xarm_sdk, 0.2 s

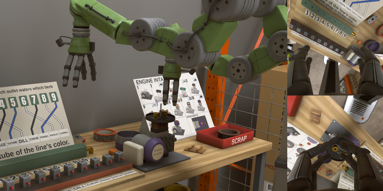R 420 -264 231, 0 0 -100, -33 94 0, 25, tips 18 -21 146, 18 20 146, -18 20 146, -18 -20 146. L 628 51 331, 0 0 -100, 14 -99 0, 126, tips 18 74 147, 18 -74 147, -18 -74 147, -18 74 147. Base. Camera -265 1408 635, 42 -88 -21, -90 -44 5
right.set_servo_cartesian([419.7, -264.1, 231.1, -180.0, 0.1, -160.9])
right.set_gripper_position(168)
right.move_thumb(18.4, -20.9, 146.1)
right.move_index(18.4, 20.1, 146.4)
right.move_middle(-18.4, 20.4, 146.1)
right.move_ring(-18.4, -20.4, 146.3)
left.set_servo_cartesian([627.9, 50.8, 330.9, -179.8, -0.2, 8.1])
left.set_gripper_position(850)
left.move_thumb(18.4, 74.0, 146.6)
left.move_index(18.4, -74.1, 146.5)
left.move_middle(-18.4, -74.1, 146.5)
left.move_ring(-18.4, 74.1, 146.5)
base.move(0.0, 0.0, 0.0)

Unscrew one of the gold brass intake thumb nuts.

right.set_servo_cartesian([420.0, -264.0, 201.4, -180.0, 0.1, -160.9])
right.set_gripper_position(169)
right.move_thumb(18.4, -20.8, 146.1)
right.move_index(18.4, 20.4, 146.4)
right.move_middle(-18.4, 20.6, 146.2)
right.move_ring(-18.4, -20.0, 146.3)
left.set_servo_cartesian([627.7, 50.8, 330.8, -179.8, -0.2, 8.2])
base.move(-0.1, -0.2, 0.0)
